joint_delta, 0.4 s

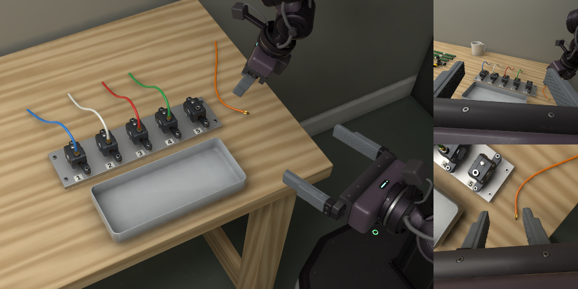R joints 50 71 -79 125 -78 -47 10, 360 -326 114, 25 -27 -93, -75 -66 -1, 45. L joints 6 35 -12 116 -51 12 -141, 468 25 333, 31 -95 -7, -95 -31 -2, 110. Torso joints 872. Camera 922 453 1084, -35 -53 -78, -87 49 5

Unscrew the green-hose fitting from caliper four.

R536522570446539606531500 L501500500500500500500500
